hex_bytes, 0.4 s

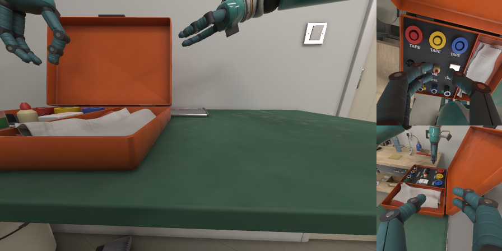R -2 -149 377, -91 42 -7, -14 -15 98, 50, tips 0 -34 145, 12 33 147, -12 33 147. L -328 -81 310, 0 100 -1, 99 0 16, 25, tips 0 22 145, 12 -20 147, -12 -20 147. Base. Head 12 14. Camera 981, 0 25 97, 100 0 0

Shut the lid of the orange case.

842A09754653979A3F9A98008008008008008008008008007FA7337E77FE7FE7D8CE3800800800800800800800800800800800800800800
